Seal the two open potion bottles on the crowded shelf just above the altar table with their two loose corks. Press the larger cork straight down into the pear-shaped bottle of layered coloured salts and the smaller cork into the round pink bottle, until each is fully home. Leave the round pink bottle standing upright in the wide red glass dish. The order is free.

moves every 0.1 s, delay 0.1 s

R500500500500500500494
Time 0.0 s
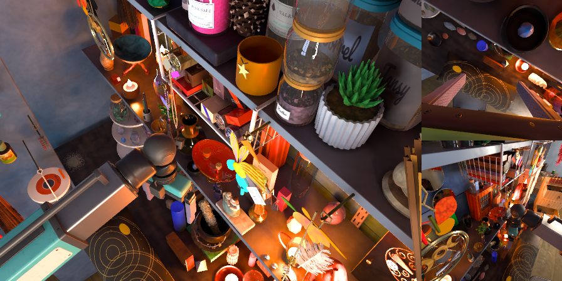C552 R472731370500600500585500447128e453667355

R503494499502500498500
R508484497506501496484
R513474494510502493500
R516467492513502491490
R518463492514502490500
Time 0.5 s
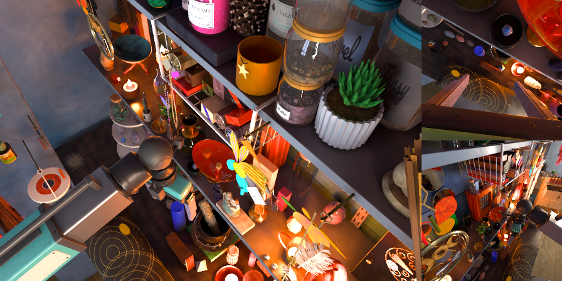C552 R476723369507599510584499446103e452662349

R519462492515503489490
R519462492515503489500
R518461492514502489490
R519460492514502490500
R519460492515503490490
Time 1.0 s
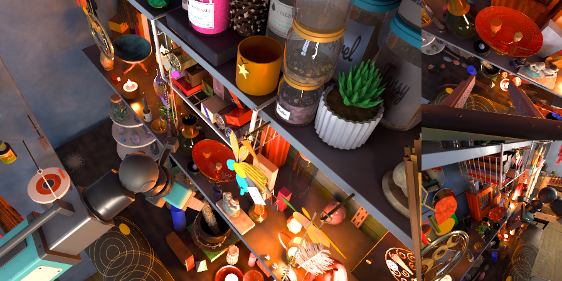C552 R486703364527590535581498442082e448651330

R519461492515503489500
R519460491515503489492
R518461491514502490500
R517464492513502490496
R514470494511502491500
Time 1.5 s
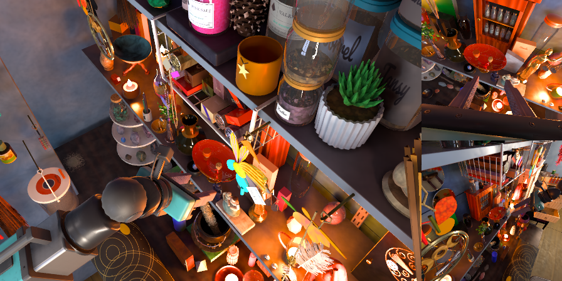C552 R495682360543572555579500438060e445644314

R510477495509502494500
R506485497505501496500
R503494499
hold
R500500500
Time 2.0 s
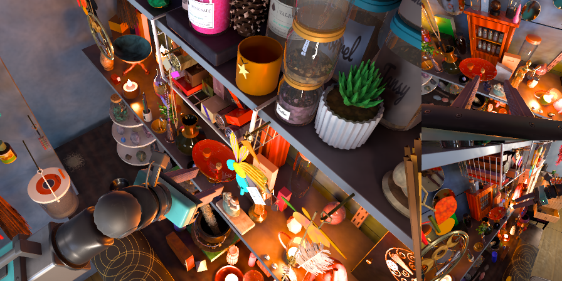C552 R499673358550562561577500437060e444642307

hold
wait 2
Re500501500
R500499500
Re501501500
Re502502500
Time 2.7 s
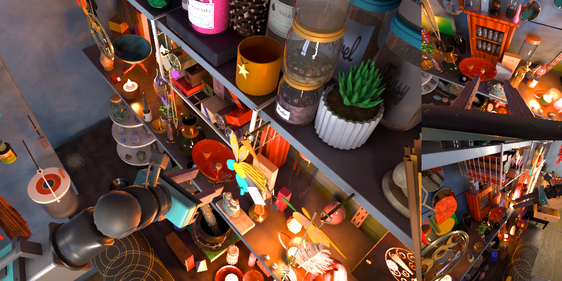C552 R499673358550562561577499437060e444643307

Re502504500
Re502503501
Re502503501
Re502503500
Re502503500
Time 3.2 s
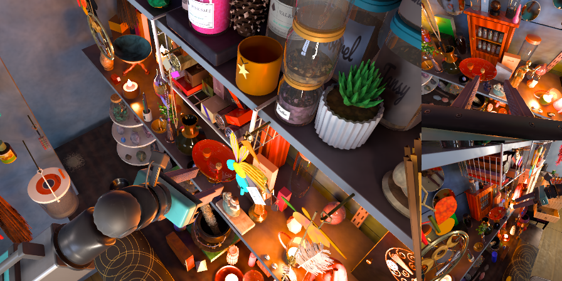C552 R499673358550562561577500437060e444644308

Re502503500
R501500500e501502500
Re502503500
R500501501
Re500501499
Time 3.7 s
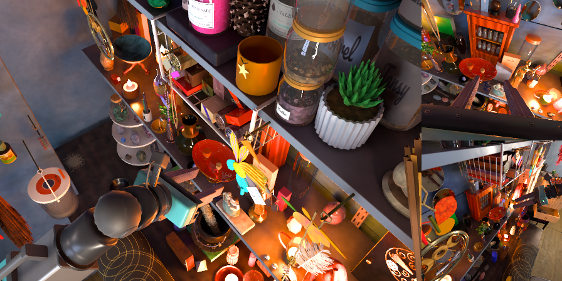C552 R499673358550562561577500437060e445645308

hold
hold
hold
hold
R498501508502504498495
R495503518504507496489
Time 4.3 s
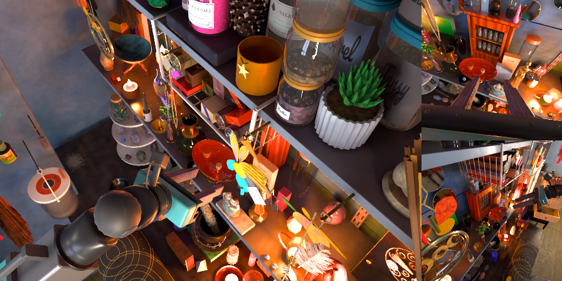C552 R499673358550562561577500437060e445645308

R492505528505510494500
R491505532506512493481
R490505534507513492500
R490505534507513492495
R491504532507512492500
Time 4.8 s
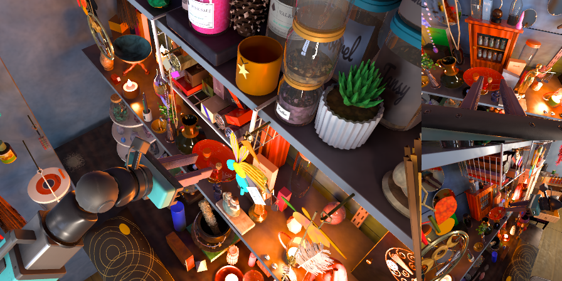C552 R495675371567550555564499423041e431655322

R492503528506510493497
R493502522505508494500
R494502516504506496500
R497501509
hold
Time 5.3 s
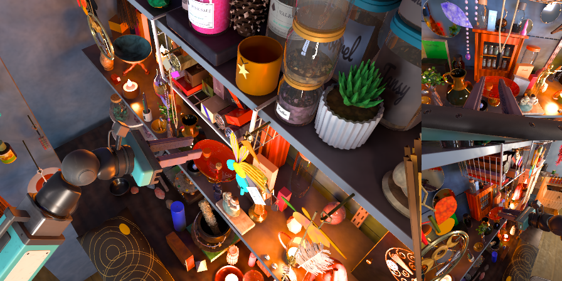C552 R491677385581536546550500413033e419664337

R501501500500500500500
R500501499
hold
hold
R506506502502500496500
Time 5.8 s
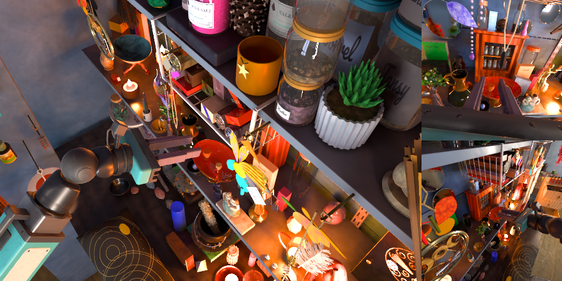C552 R491677385581536546549501413033e418665338

R511513505504500492500
R515517507506500489500
R513513506505500491500
R507507503
hold
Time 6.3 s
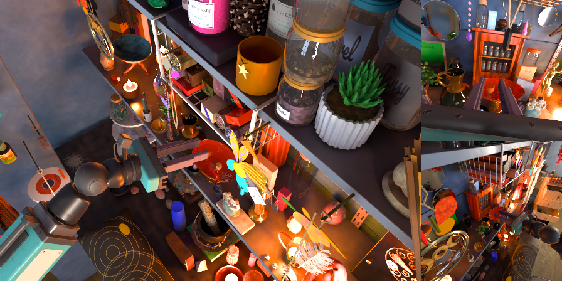C552 R496683388585522548549500413033e420678338

hold
R504504503501501498500
R508507505501502497500
R509508506501502498500
R507506504501502498500
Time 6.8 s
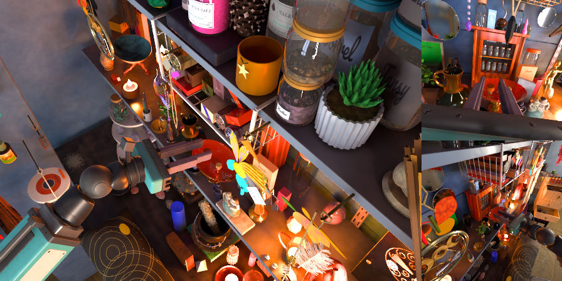C552 R498685389586519547548500412033e421681340

R504504502
hold
hold
R500500500500500500467
R500500500
hold
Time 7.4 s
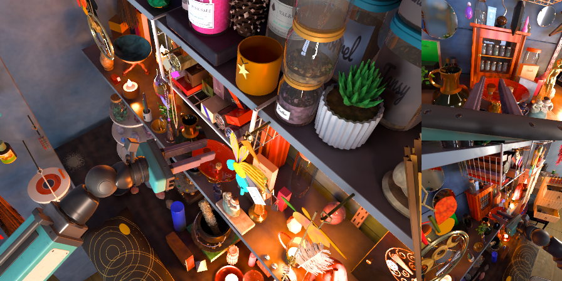C552 R500686390588517545546500411033e422684342

hold
hold
hold
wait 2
R500494500500500501500
R499487500
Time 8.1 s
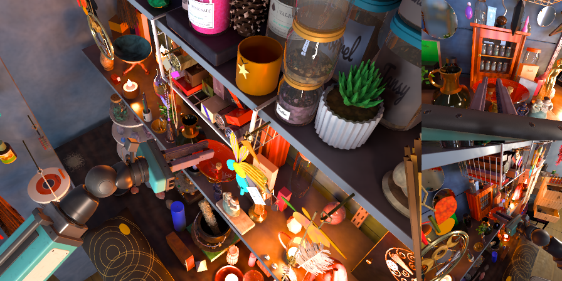C552 R500686390587517545546500411020e422684342

R491481501499500501500
R482479503500501501500
R473477506
R468477509501501499500
R464478514501500498500
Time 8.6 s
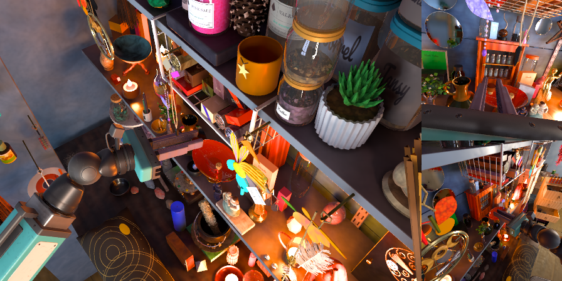C552 R492676392588518545545501411020e417675343

R462479520502500498500
R462480525502499497500
R463481530503498495500
R467483534503496494500
R471485539503496494500
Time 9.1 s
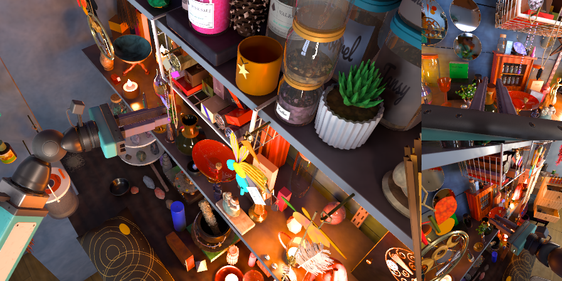C552 R472665404588511546546501411020e400669351

R476490543504495493500
R481494547504495492500
R486500550504494492500
R490503552504494493500
R494507552504494493500
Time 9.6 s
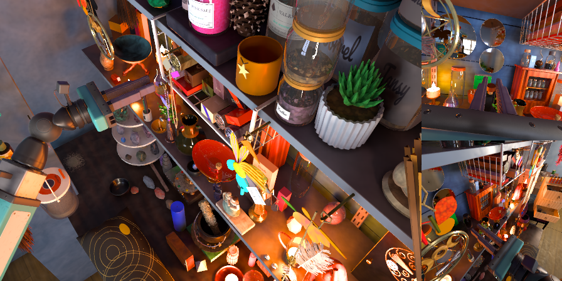C552 R461662428584496554554501416020e393673367

R497510552504495493500
R499513549504495494500
R501513546504495494500
R502513540504496495500
R503512534503496496500
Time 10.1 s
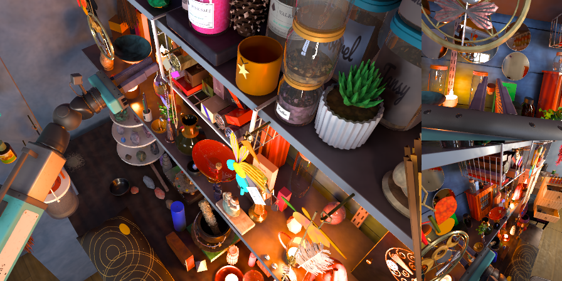C552 R461667453578482560561500421020e396685387

R502509526502497497500
R502506517502498498500
R501503509501499499500
hold
hold
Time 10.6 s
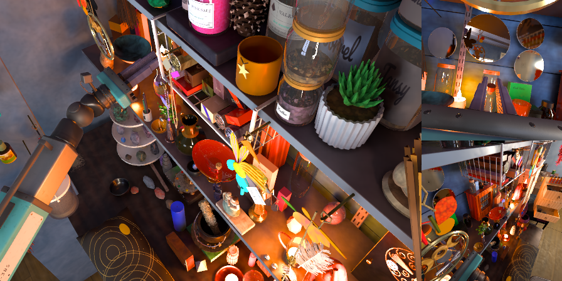C552 R461671464575477562564500423020e400692398

hold
hold
R501503500
R502506501
R501506501
R499504500
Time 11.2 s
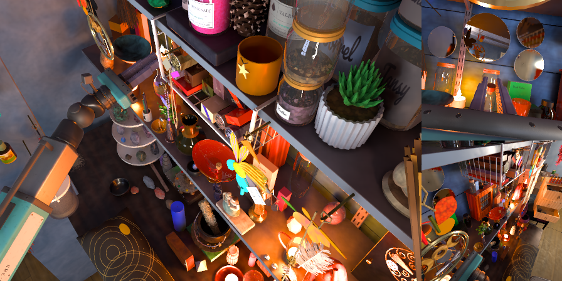C552 R462672464575477562564500423020e400693398

R498502498
R497501497
R496501497
R496501497499500501500
R499501499496500504500
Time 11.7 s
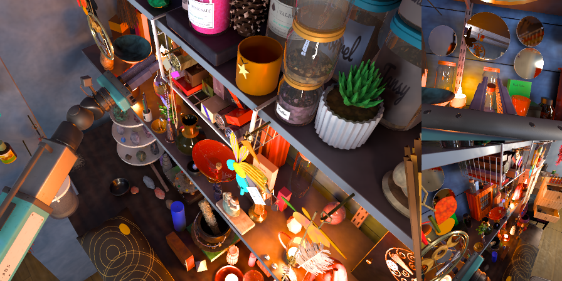C552 R461674463575477562564500423020e399694397

R501501500493500508500
R503501502491500511500
R503503503490500513500
R504504504490500513500
R505505504489500513500
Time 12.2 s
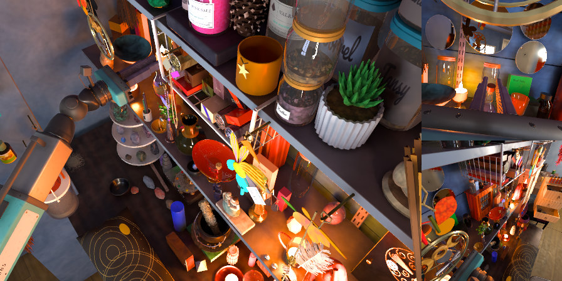C552 R461674463577496563563500423020e399684396

R505506504489500512500
R502504503493500508500
R500502501498500503500
hold
hold
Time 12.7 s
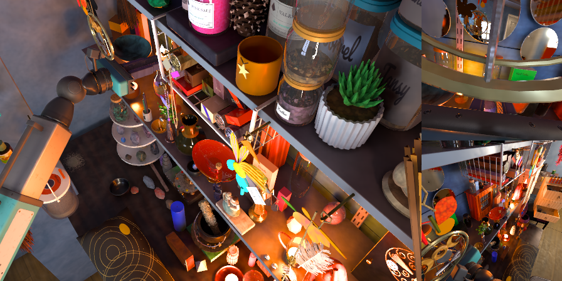C552 R463676465576517562563500423020e401672399

R501503500
R501506501499500501500
R502509501
R502513502498500502500
R503517502497500504500
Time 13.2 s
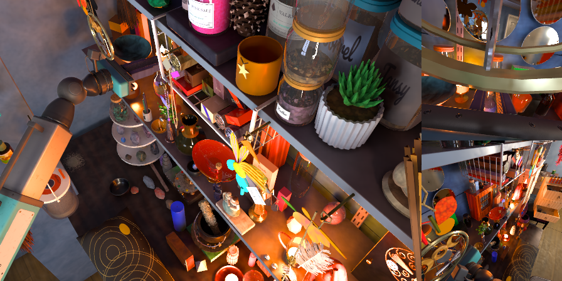C552 R463677465576517563564500423020e401674399

R503521503
hold
hold
R503517502497501504500
R502512502497501503500
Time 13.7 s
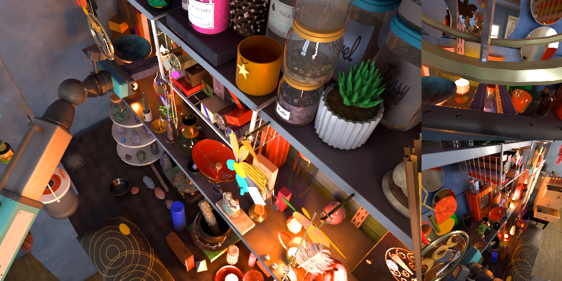C552 R463677465576516563564500423020e402674399

R501507501498501502500
R500502500499501501513
R500501500
hold
hold
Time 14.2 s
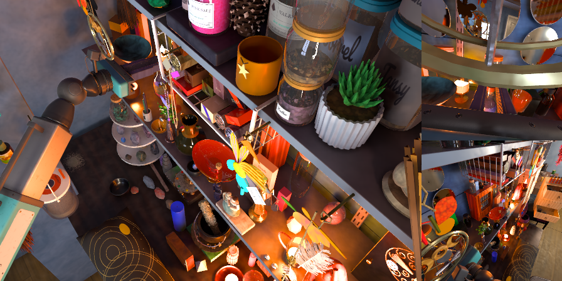C552 R463677465576517563563500423020e401674399

hold
hold
R499499499
R495497496501500499500
R490494491502500498500
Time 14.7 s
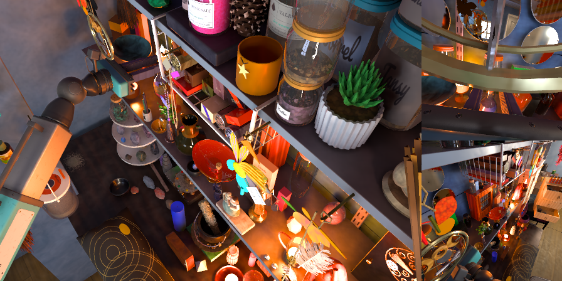C552 R463677465576518562563500423033e401673399

R488491482502500497500
R489488474
R493487466501500499500
R496485460500500499500
R500485455499500500500
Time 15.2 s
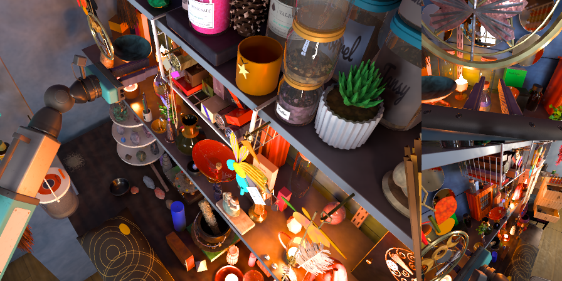C552 R458672454577513563563500423033e396672388

R503486452498501501500
R508488450498501502500
R511491450498501503494
R515495450498501503500
R518500450497501504500
